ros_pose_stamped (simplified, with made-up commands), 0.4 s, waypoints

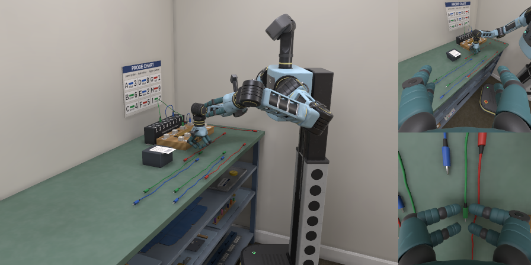R 455 -135 31, -1 0 -100, 91 -42 -1, 10, tips 19 -13 108, 19 14 109, -19 13 109, -19 -14 109. L 362 461 392, 31 -86 -41, -94 -34 0, 112, tips 19 66 131, 19 -66 131, -19 -66 131, -19 66 131. Base. Camera 443 1759 685, 1 -96 -28, -100 -1 0
right_pose: {position: {x: 0.4554, y: -0.1354, z: 0.0315}, orientation: {x: -0.842, y: -0.539, z: 0.004, w: 0.002}}
right_gripper: {position: 0.0102}
right_thumb: {thumb_x: 0.0186, thumb_y: -0.0127, thumb_z: 0.1083}
right_index: {index_x: 0.0186, index_y: 0.0137, index_z: 0.1088}
right_middle: {middle_x: -0.0186, middle_y: 0.0132, middle_z: 0.1087}
right_ring: {ring_x: -0.0186, ring_y: -0.0136, ring_z: 0.1086}
left_pose: {position: {x: 0.3615, y: 0.4614, z: 0.3916}, orientation: {x: 0.686, y: -0.481, z: 0.448, w: 0.312}}
left_gripper: {position: 0.1117}
left_thumb: {thumb_x: 0.0186, thumb_y: 0.0661, thumb_z: 0.1311}
left_index: {index_x: 0.0186, index_y: -0.0661, index_z: 0.1311}
left_middle: {middle_x: -0.0186, middle_y: -0.0661, middle_z: 0.1311}
left_ring: {ring_x: -0.0186, ring_y: 0.0661, ring_z: 0.1310}
base: {forward: 0.0000, left: 0.0000, turn_left: 0.000}

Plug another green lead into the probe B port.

right_pose: {position: {x: 0.4610, y: -0.1275, z: -0.0078}, orientation: {x: -0.844, y: -0.537, z: 0.001, w: 0.000}}
right_gripper: {position: 0.0075}
right_thumb: {thumb_x: 0.0186, thumb_y: -0.0122, thumb_z: 0.1085}
right_index: {index_x: 0.0186, index_y: 0.0121, index_z: 0.1090}
right_middle: {middle_x: -0.0186, middle_y: 0.0116, middle_z: 0.1088}
right_ring: {ring_x: -0.0186, ring_y: -0.0123, ring_z: 0.1087}
left_pose: {position: {x: 0.3614, y: 0.4614, z: 0.3917}, orientation: {x: 0.686, y: -0.481, z: 0.448, w: 0.312}}
left_thumb: {thumb_x: 0.0186, thumb_y: 0.0661, thumb_z: 0.1310}
base: {forward: 0.0000, left: -0.0001, turn_left: 0.000}
